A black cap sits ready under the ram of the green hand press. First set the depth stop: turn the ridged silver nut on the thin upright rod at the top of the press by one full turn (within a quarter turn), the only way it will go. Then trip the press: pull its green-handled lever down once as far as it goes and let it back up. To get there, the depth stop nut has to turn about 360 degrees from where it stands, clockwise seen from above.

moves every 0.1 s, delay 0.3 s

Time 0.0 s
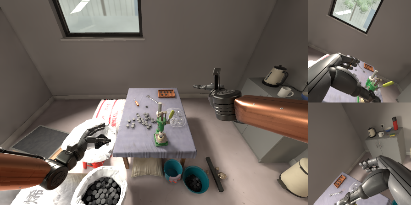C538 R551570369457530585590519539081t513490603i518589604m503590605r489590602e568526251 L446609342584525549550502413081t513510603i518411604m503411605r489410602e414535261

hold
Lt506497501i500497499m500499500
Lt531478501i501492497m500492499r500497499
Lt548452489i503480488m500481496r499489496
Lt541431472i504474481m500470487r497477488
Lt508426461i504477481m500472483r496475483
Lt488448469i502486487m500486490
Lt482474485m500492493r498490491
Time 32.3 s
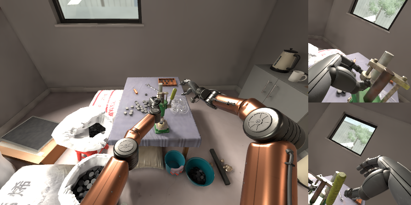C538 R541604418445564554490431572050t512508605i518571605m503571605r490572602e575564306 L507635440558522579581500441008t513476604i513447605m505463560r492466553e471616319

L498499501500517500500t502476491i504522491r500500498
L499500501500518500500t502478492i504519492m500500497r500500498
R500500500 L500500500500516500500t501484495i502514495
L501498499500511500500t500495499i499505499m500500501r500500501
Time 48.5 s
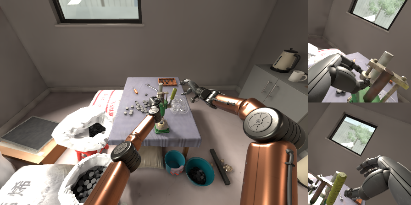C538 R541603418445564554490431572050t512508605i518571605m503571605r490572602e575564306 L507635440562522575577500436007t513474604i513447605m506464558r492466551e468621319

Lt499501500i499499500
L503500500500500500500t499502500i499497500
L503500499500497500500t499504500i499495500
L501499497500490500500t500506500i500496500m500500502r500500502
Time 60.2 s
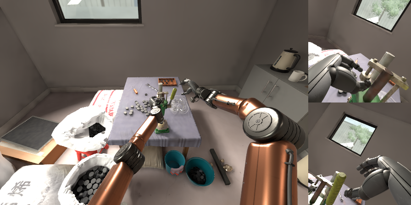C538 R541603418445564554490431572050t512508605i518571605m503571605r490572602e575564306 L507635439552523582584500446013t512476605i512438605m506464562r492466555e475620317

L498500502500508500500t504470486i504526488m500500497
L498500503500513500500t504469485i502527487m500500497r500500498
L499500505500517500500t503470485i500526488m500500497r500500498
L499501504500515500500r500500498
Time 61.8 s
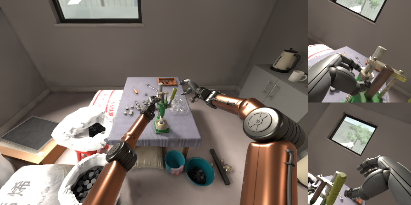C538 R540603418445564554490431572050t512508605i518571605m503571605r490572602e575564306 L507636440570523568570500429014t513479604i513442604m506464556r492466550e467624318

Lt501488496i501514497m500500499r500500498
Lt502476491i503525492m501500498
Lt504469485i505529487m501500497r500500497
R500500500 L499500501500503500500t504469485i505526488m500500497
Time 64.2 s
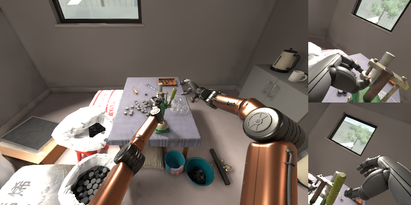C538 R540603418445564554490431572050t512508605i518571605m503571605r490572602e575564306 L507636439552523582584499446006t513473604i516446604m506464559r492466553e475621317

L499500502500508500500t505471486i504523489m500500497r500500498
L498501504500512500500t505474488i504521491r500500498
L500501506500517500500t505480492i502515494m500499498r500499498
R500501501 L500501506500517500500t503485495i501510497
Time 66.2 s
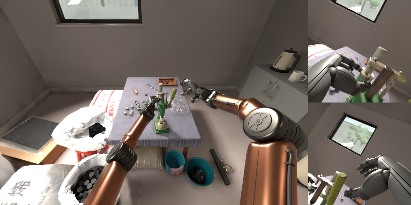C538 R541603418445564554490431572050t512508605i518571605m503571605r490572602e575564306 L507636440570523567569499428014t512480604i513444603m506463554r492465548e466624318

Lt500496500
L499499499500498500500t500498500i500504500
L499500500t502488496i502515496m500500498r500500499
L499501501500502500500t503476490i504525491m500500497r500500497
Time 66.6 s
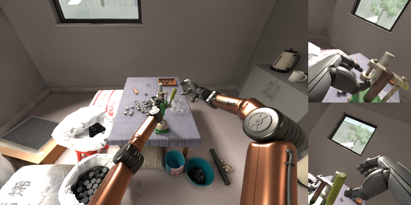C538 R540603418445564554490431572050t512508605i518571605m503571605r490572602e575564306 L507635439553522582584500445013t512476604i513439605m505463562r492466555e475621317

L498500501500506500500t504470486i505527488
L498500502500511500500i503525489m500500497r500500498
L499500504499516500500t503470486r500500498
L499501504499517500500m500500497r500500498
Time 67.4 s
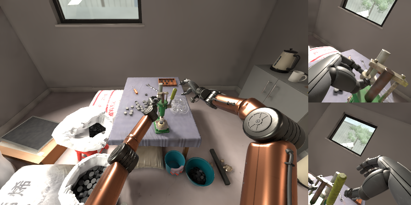C538 R541603418445564554490431572050t512508605i518571605m503571605r490572602e575564306 L507636440570522568569499428006t513474604i514448604m505463557r492466551e466622319

R500501501 Lt499500500i500501500m500500502r500500501
L507504499500500501500t500502500i501498500m500500502
L507503498500496501500t500503500i501496501
R500500500 L502499498500490500500i500498500
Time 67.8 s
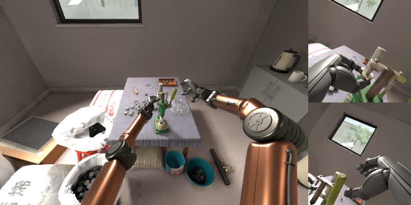C538 R541603418445564554490431572050t512508605i518571605m503571605r490572602e575564306 L507635441578522559560499420008t513476604i513448603m505463555r492466549e467618320

L497495496501484500500
L498495496501480500500t500496499i499500500m500500506r500500505
R500500500 L501497497501480500500t501485496i501509498m500500504r500500504
L503498497501485500500t502474491i502520493m500500501r500500501
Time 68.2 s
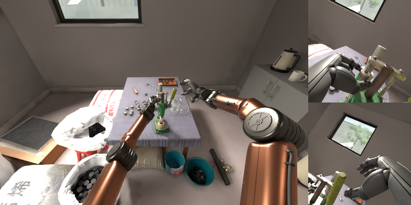C538 R540603418445564554490431572050t512508605i518571605m503571605r490572602e575564306 L507636440571523566568499427014t513479604i514442604m505463557r492466550e466624318

Lt503469486i503526488m500500497r500500498
L499499500500498500500t504472487i504526489
Lt505472487i504527488m500500497r500500498
L499499501500502500500i503526488r500500498
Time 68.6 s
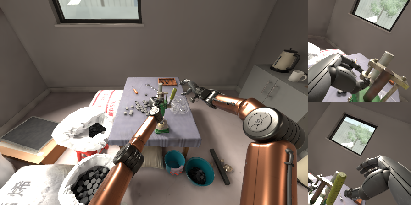C538 R540603418445564554490431572050t512508605i518571605m503571605r490572602e575564306 L507635439553522582584500446005t512472603i513445604m505463560r492466553e475621317

L498500502500506500500m500500497r500500498
L498500502500511500500i504524489r500500498
L499501504500516500500t504473488i504522491m500500498r500500498
L499501505500516500500t503474489i503520492m500499498
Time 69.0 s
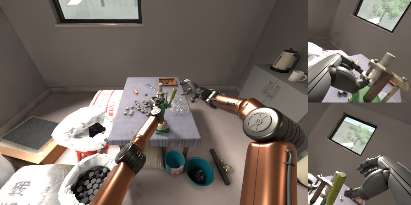C538 R541603418445564554490431572050t512508605i518571605m503571605r490572602e575564306 L507635439554522581583500444005t512473604i513447604m505463556r492466551e473622317

R500500500 L500501504500513500500t503475489i503518492r500499498
L501502503500512500500t503475490i503517494
L504503502499511501500t503476490i503515494
L502502502500508501500t501486496i501508498
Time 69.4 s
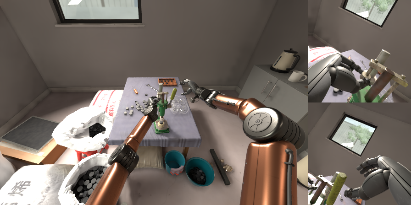C538 R541603419445564554490431572050t512508605i518571605m503571605r490572602e575564307 L507635440570522568570500429007t513474604i513448604m505463553r492466548e467623319

L502501501t500499500i500501500r500500501
L506503499499501500500t499501500i499498500
L508503498499497500500t499503499i499496500
L502499498501490500500t499503500i500497500
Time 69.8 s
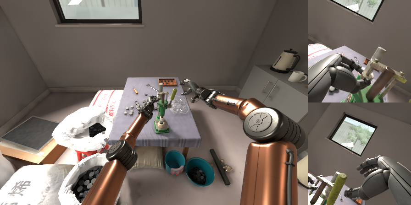C538 R541603418445564554490431572050t512508605i518571605m503571605r490572602e575564306 L506635441577522559561500421008t514476605i514448603m505462553r492465547e467618320

L498495496501484500500t500503500
R500499500 L498495496501481500500t500497500i500499501m500501510r500501507
L501497497501481500500t501486497i501508499m500501508r500501506
L503499498501484500500t500496500i500500501m500500507r500501506
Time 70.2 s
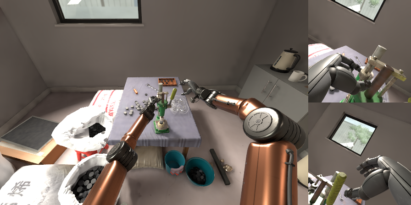C538 R540603418445564554490431572050t512508605i518571605m503571605r490572602e575564306 L507636440571523566568499427014t513479604i513442604m505462553r492465548e466624318

Lt500502500i500502501
R500500499 L499499499t501491497i501508498m500500501r499500500
Lt502478492i503521493m500500498r500500498
L500500500500502500500t504468485i505528486m500500497
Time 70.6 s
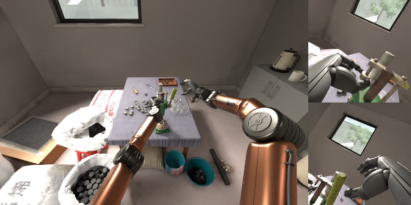C538 R540603418445564554490431572050t512508605i518571605m503571605r490572602e575564306 L507635439553522582584500446010t513476604i513443605m505464561r492466555e476620317

R500499500 L499500501500505500500t504472488i504523489r500500498
L499500503500510500500t503477491i503518492m500500497r500500498
L500501505500516500500t502483494i502512496r500500498
L501501505500517500500t502487496i501505499m500500497r500500498
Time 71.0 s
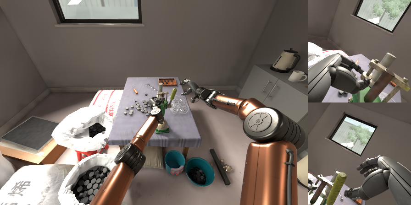C538 R541603418445564554490431572050t512508605i518571605m503571605r490572602e575564306 L507636439554522581583500444004t512473603i513449604m505463559r492466553e473623317

L502501504500514500500t501492498i500499501m500500499r500499498
L503501504500511500500
L506503502499511501500t501492498i500499501m500500502r500499501
L503501502500509501500t500495499m500500501r500500501
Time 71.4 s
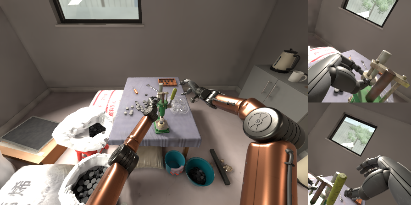C538 R541603419445564554490431572050t512508605i518571605m503571605r490572602e575564307 L507636440570522568570500429006t513475604i513449603m505463556r492466551e466624319

L500499502t499500500m500500499
Lt500502500i501503499m500500499r500501499
Lt500503500i500500499
R500500500 Lt500503500i500499499
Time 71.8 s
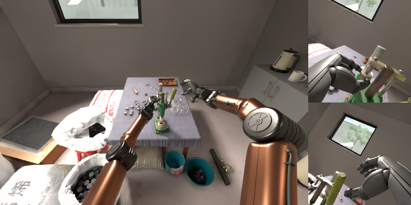C538 R541603418445564554490431572050t512508605i518571605m503571605r490572602e575564306 L507636440578522559560500420010t513476604i513444605m505463557r492465551e468618319

hold
hold
R500499499 L506502497499498500500e496509499
L503500497500493500500e494518497
L497496498501486500500
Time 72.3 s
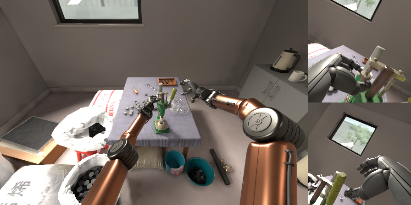C538 R541603418445564554490431572050t512508605i518571605m503571605r490572602e575564306 L507636440578522559560500420014t513480604i513443604m505463556r492466550e468617319

L496496497500481500500t500495500i500498501m500500506r500500505e505512496
L500497496500480500500e515499498
L502498497501482500500t500495500i500496501r500500504e526488498
L502498498501489500500t500501500i500501500
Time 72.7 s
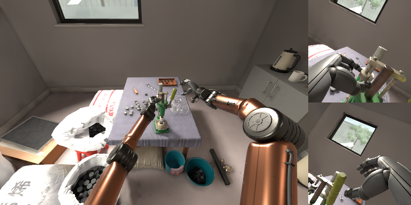C538 R541604418445564554490431572050t512508605i518571605m503571605r490572602e575564306 L507636440569523569571499429014t513480604i513443604m505464557r492466550e468624318

Lt501493498i501510498m500500499
Lt502482494i502521494m500500497r500500498
Lt503471487i504528488
L499500501500502500500t504470486i505525488m500500497r500500497
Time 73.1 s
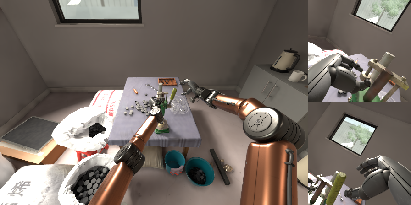C538 R540603418445564554490431572050t512508605i518571605m503571605r490572602e575564306 L507635439553523582584500446012t512476604i513440605m505464562r492466555e475621317

L499500502500506499500t504469485i504525488m500500497
L499500503500512500500r500500498
L499501505500517500500m500500497r500500498
L500501505500517500500t504470485i504524489r500500498
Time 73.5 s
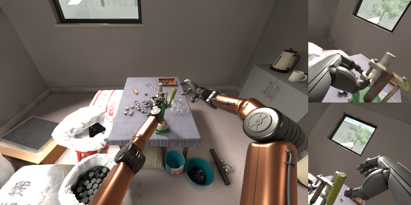C538 R541603418445564554490431572050t512508605i518571605m503571605r490572602e575564306 L507635440555523581583500444006t513474604i513447603m506463558r492466552e473622318

L501501503500516500500
L501501503500513500500t502480492i502515494m500500499r500500499
R500501501 L501501502500507500500t500495499i501504499m500500501r500500501
L503501501t500501500i501498500
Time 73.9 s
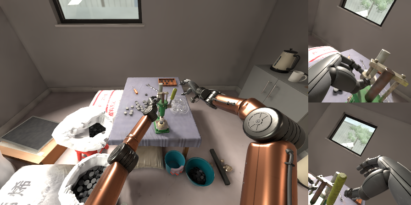C538 R541603418445564554490431572050t512508605i518571605m503571605r490572602e575564307 L507635441571522567568499427006t513474604i513448603m506463555r492466550e466622319

L504502500500498501500t500502500i501496501
L504500498500494500500t500502500i501496501
L501498497500487500500
R500499500 L499497496501482500500t500498500i499497501m500500506r500500505
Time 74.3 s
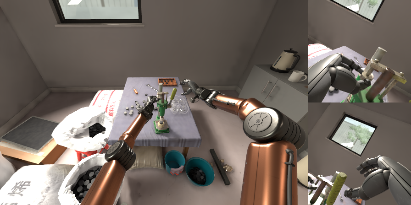C538 R541603418445564554490431572050t512508605i518571605m503571605r490572602e575564306 L507636441576522561562500422010t513477604i514446603m506464556r492466551e466620319

L501497496501480500500t501485496i500510498m500500505r500500503
L502498497500483500500t503473490i502522492m500500501r500499500
L501498499500491500500t504469486i504527488m500500497r500500498
L499499500t504472487r500500498
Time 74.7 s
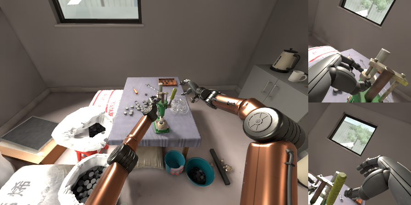C538 R541603418445564554490431572050t512508605i518571605m503571605r490572602e575564306 L507636440562522575577500436012t513477604i514442605m506464559r492467553e471623317

Lt505471487i505526488m500500497r500500498
Lt505471486r500500498
R500500499 L498500501500503500500m500500497r500500498
L498500502500507500500t505473487i505524489r500500498
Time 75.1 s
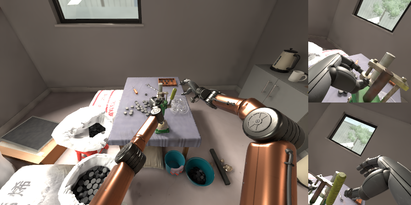C538 R541603418445564554490431572050t512508605i518571605m503571605r490572602e575564306 L507635439553522582584499446005t512472603i513446604m506464557r492466552e475621317

L498501504500513500500t504474488i504522490r500500498
L499501505500517500500t504475489i504521491m500499499r500499498
R500500501 L499501504500517500500i504519492m500499499
L501501503500515501500t503472488i502520492
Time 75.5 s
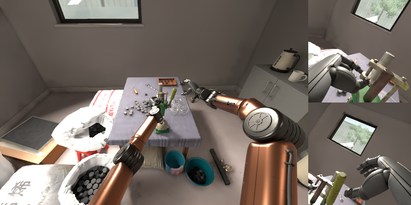C538 R541603418445564554490431572050t512508605i518571605m503571605r490572602e575564306 L507635440559522578580499440005t512473604i513447604m506464554r492466549e470623318

L501500503501512501500t501481493i500514495
L502498502501507500500t499495499i496504499
L503499501t498501500i498498500
L504500499500498501500t499502499i499496500
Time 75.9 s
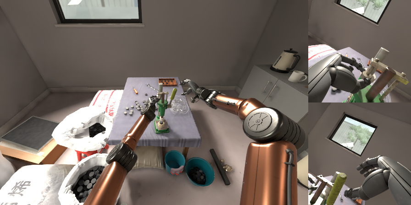C538 R541603418445564554490431572050t512508605i518571605m503571605r490572602e575564306 L507636440575523563565499424007t515475604i519448604m506463553r492465548e466620319

L503499498500493501500t499502499i499496500
L501498497501487500500
L500497496501483500500t500499500i498496501m499501509r500501508
L501497496501481500500t501486497i500509499m499501508r500501506
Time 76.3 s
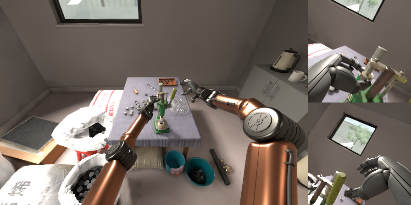C538 R541603418445564554490431572050t512508605i518571605m503571605r490572602e575564306 L507636440575523562564499423012t513477604i515444604m506463553r492465548e466622319

R500499500 L502498497501483500500t503474491i502521493m500500503r500500503
L501499499500490500500t503471488i503526489m500500497r500500498
L499499500500497500500i503525489m500500497
Lt504472487i503527488m500500497r500500498
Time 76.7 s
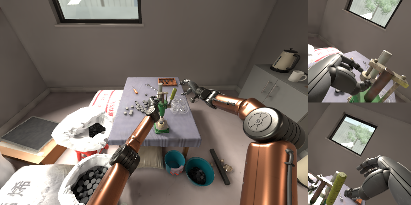C538 R540603418445564554490431572050t512508605i518571605m503571605r490572602e575564306 L507636439557522579581500442007t513474603i514445604m505464560r492466553e474622317

L499498501500501500500m500500497r500500498
L500499501500504500500t504473488i502523490r500500498
L500500503500508500500t504477491i502515494m500499498r500500498
L500501504500513501500t503483494i501510497r500499499
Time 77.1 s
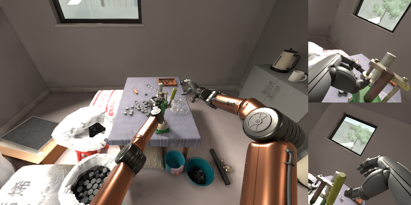C538 R541603418445564554490431572050t512508605i518571605m503571605r490572602e575564306 L507636439553522582584499446005t512473604i514448604m505464556r492466551e475621317

R500501500 L501501505500517501500t502488496i500504499m500499500
R500501501 L501501505500517500500t502493498i500499500m500500502
L503502504500516500500t502493499i500497501m500500503r500500502
L502502503500513500500t501496499i500499500m500500501r500500501
